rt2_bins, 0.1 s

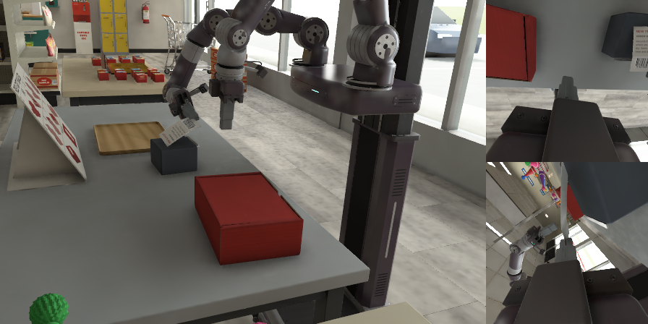R 486 -57 142, -12 98 -14, -31 -17 -93, 0. L 446 177 182, 1 -14 -99, 2 -99 14, 0. Base. Camera 719 1209 472, -28 -90 -34, -96 28 4

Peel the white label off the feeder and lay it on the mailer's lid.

0 126 128 137 130 107 129 255 128 128 128 128 128 128 255 128 128 128
